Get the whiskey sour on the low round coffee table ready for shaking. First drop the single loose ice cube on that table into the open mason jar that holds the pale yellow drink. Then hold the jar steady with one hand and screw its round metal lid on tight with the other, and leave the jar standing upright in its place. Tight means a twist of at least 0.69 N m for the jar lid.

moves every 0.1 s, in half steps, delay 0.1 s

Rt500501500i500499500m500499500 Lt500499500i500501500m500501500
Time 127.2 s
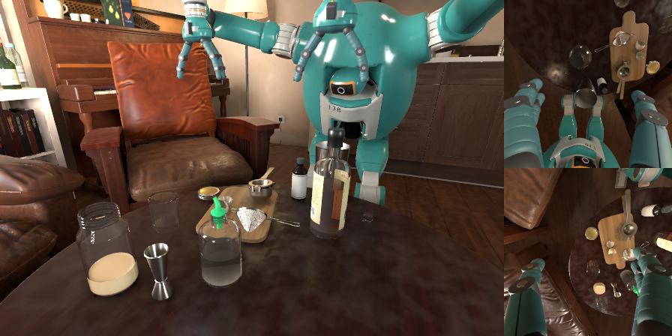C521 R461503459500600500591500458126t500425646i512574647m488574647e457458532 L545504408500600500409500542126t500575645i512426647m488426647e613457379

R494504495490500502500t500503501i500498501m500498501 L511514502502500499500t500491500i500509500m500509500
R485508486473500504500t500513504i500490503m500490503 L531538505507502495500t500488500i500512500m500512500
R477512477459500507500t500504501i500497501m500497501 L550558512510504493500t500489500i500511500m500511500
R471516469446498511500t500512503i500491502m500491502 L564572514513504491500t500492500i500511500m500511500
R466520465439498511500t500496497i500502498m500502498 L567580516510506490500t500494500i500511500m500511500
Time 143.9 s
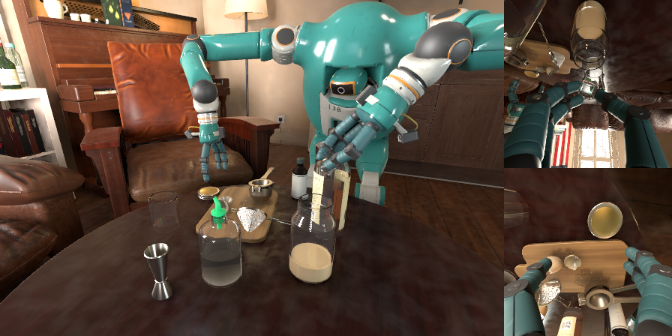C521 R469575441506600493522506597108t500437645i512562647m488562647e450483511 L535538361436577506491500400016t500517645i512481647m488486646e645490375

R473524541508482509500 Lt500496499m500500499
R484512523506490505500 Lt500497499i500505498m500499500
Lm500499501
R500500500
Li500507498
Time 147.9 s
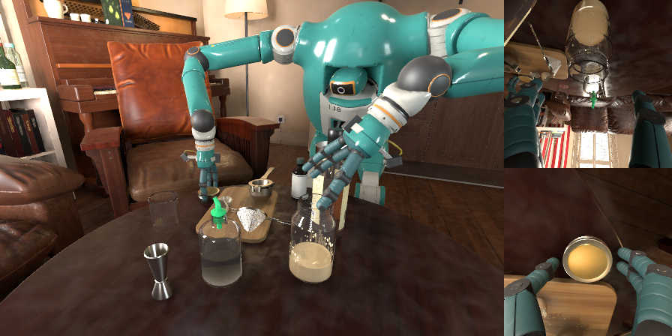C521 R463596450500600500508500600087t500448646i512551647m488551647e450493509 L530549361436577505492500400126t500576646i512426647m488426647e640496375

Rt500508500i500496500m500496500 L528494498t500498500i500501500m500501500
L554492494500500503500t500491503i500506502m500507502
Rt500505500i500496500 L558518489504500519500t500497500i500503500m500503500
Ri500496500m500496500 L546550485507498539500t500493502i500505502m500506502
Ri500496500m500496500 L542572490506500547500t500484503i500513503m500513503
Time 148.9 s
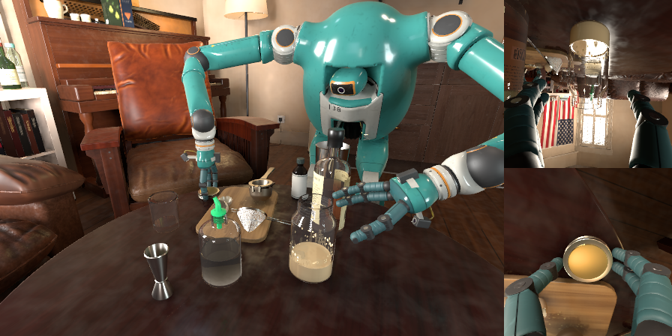C521 R463596450500600500508500600070t500455646i512542647m488543647e450493509 L547566359409540508492500400122t500570647i512430648m488432647e663525392

Rt500499500i500500499
Rt500508499i500494499m500495499
Rt500522497i500485498m500486498
Rt500534492i500476495m500477495
Rt500534491i500474495m500475495
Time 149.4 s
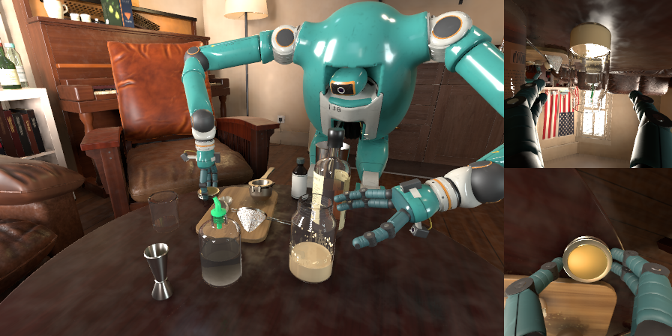C521 R463596450500600500508500600065t500457646i512539646m488540647e450493509 L548568359407536508492500400124t500571645i512430647m488430647e662529395

Rt500535490i500472494m500472494
hold
hold
R500482500 L481510501t500495500i500505500m500504500
R500460500 L462518502
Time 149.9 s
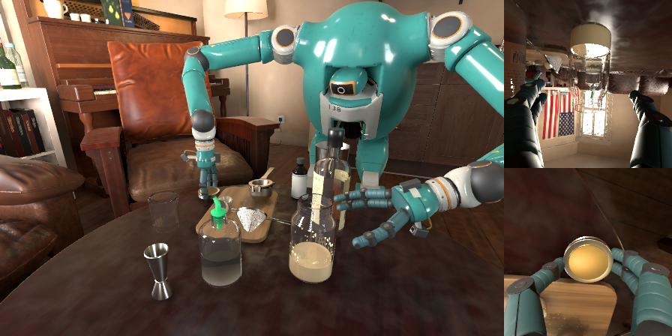C521 R463596450500600500508500600063t500459645i512539646m488540647e450493509 L548568359407536508492500400124t500571645i512430647m488430647e662529395

R499444498 L451520503t500497500i500501500m500501500
R500440500 L450522501t500494502i500504501m500504501
R500440500 L445522502t500499500i500501500m500501500
R500450500 L446522503499498498500t500496501i500505501m500504501
R499470498 L447520505t500502499i500499499m500499499
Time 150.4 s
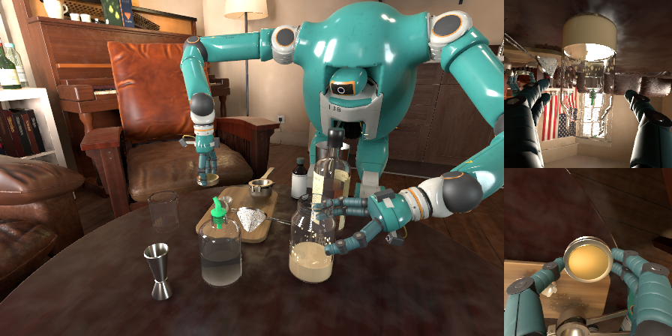C521 R463582450500600500508500600063t500459645i512539646m488540647e450484512 L535573360407535508491500400111t500564647i512436647m488435648e650533395

L452520504m500499499
R500500500 L459516504
L470512502
L484506501
hold
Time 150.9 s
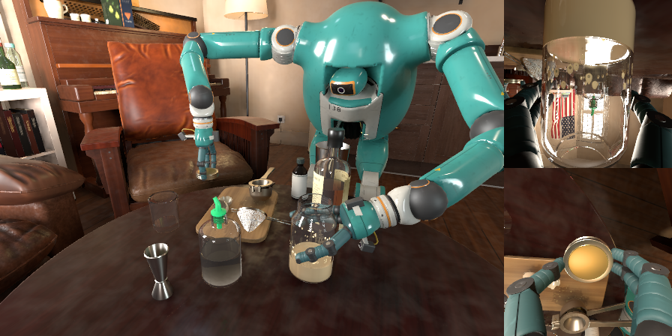C521 R463578450500600500508500600063t500459645i512539646m488540647e450481513 L523578360407536507492500400114t500566646i512435646m488435647e638535396

hold
R511492480500484500500 Lt500494500i500506500
R524484457502468499500
R531476437503454498500 Li500506500
R537472428503446498500 Li500506500
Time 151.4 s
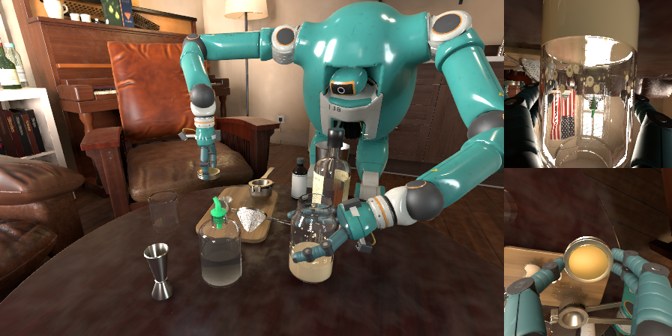C521 R465577446500600500497500600063t500459645i512539646m488540647e450484510 L523578361407536507492500400107t500562646i512440646m488435647e637535396

R542470424502440499500e504530432 Lt500499500i500506500
R545470425502440499500 Lt500499500i500506500
R548468425499440498500 Lt500498500i500506500
R550468429499440498500 Lt500498500i500506500
R553468429497438500500 Lt500497500i500506500
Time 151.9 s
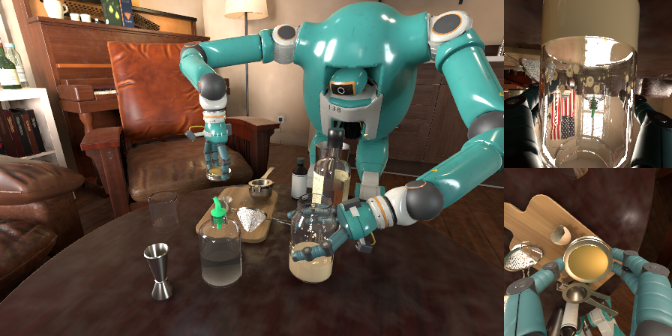C521 R477568426501600503446498584063t500459645i512539646m488540647e451492493 L523578361407536507492500400101t500559646i512448646m488435647e637535395

R554468431496440498500 Li500506500
R555468432496440498500 Lt500497500i500506500
R556468434496440498500 Li500506500
R556468434496440501500 Lt500497500i500506500
R554468433496440501500 Lt500497500i500505500
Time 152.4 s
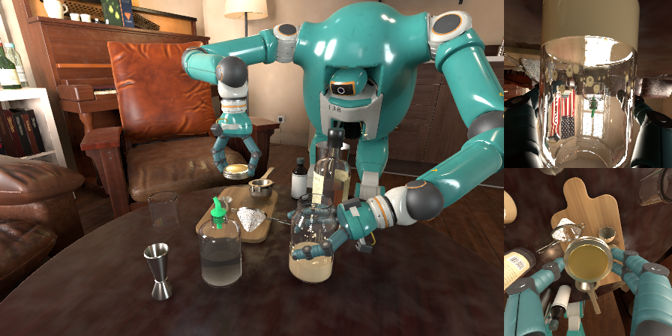C521 R492560408501600501409501542063t500459645i512539646m488540647e457495474 L523578361407536507492500400092t500555646i512457646m488435647e637535395

R555472432497440500500 Lt500497500i500500501
R556476430497438500500 Lt500497500
R556480430497438500500
R554484431498440501500 Lt500498500
R552486432498444501500 Lt500498500
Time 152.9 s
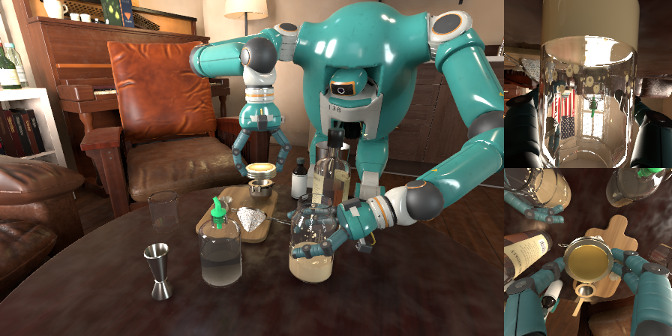C521 R507552389501600499401501486063t500459645i512539646m488540647e468495455 L523578361407536507492500400088t500551646i512458647m488435647e637535395

R549488437500446503500 Lt500498500
R539492448500456503500 Li500500499
R530494462498468501500 Lt500503500m500501500
R515496480500482500500 Lt500497500i500504499m500505501
Lt500497500i500504500
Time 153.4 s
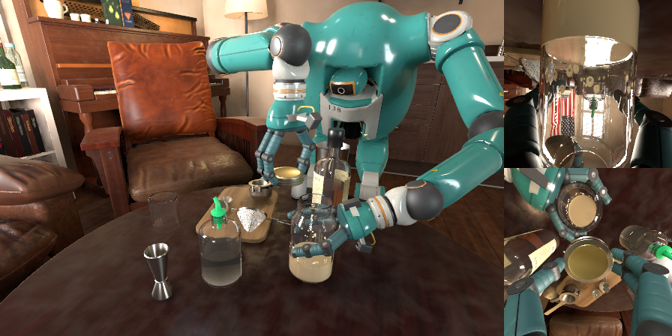C521 R519550374500600500417500445063t500459645i512539646m488540647e482493440 L523578361407536507492500400086t500550646i512458647m488435646e637535395

Lt500495500i500505500m500505501
Lt500496500i500506500m500505501
R500500500 Lt500496500i500506500m500505501
Lt500495500i500507500m500505501
R503500498 Lt500494499i500508499m500505500
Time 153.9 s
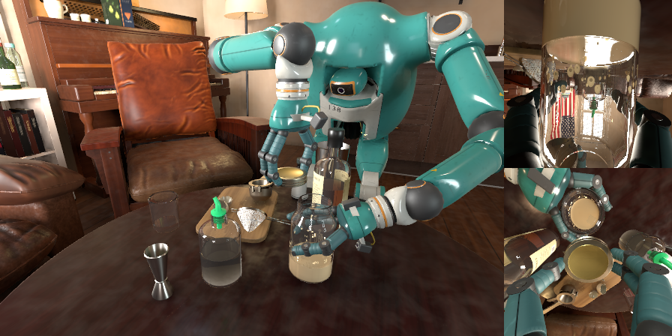C521 R519549373500600500418500443063t500459645i512539646m488540647e483492439 L523578361407536507492500400077t500545646i512461647m488441648e637535395

R513502484 Lt500493500i500509499m500505500
R526504467 Lt500490499i500513498m500507500
R536506458 Lt500489499i500515498m500506500
R540506455 Lt500489499i500516498m500506500
R536508458 Lt500488499i500517497
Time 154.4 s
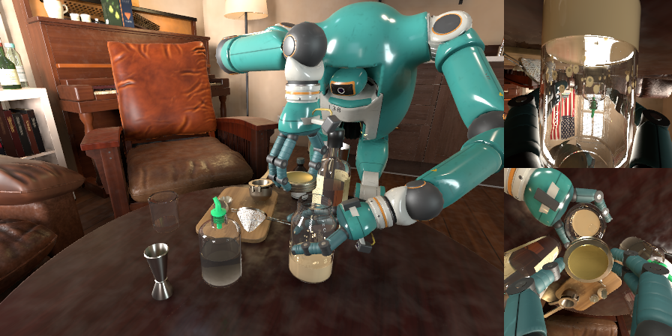C521 R524550368500600501418500443063t500459645i512539646m488540647e490492435 L523578361407536507492500400070t500541645i512461647m488448647e637535395

R529510468 Lt500488499i500518497
R516516481497500500500 Lt500487499i500519497m500504501
R505522494 Lt500486499
R499524498 Lt500485498i500520496m500505500
R502522499
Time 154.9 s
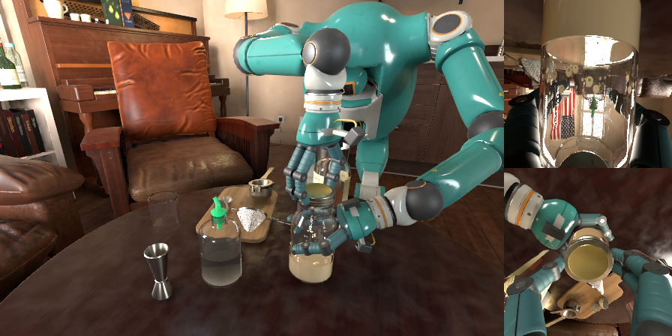C521 R530554361500600500418500443063t500459645i512539646m488540647e500493430 L523578361407536507492500400068t500541645i512462647m488450647e637535395

R502518499 Lt500483498i500522496m500505501
R500514500
R500510500 Lt500482497i500523495m500505501
hold
Lt500480497i500525495m500507501
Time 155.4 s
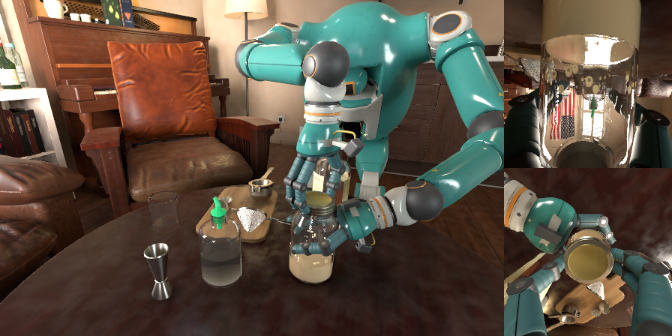C521 R531557361500600499418500443063t500459645i512539646m488540647e501495430 L523578360407536507492500400066t500540645i512462647m488452647e637535396

hold
R498506501500502500500 Lt500479496i500526494m500508500
R500506500502518499500
R500504500502536499500 Lt500477495i500527493m500508500
R500504500502560499500
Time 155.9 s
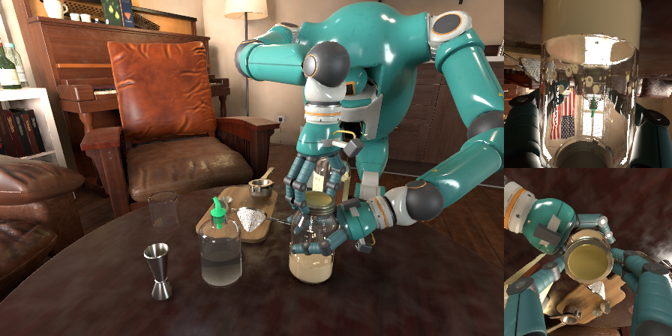C521 R531558361500600499415500447063t500459645i512539646m488540647e501495430 L523578361407536507492500400064t500539645i512463647m488455647e637535396

R500506500502578499500 Lt500476496i500529493
R500506500500586497500
R500506500499588498500 Lt500474495i500530492m500507501
R500506500502590499500
R500506500502588499500 Lt500473494i500531491m500509501
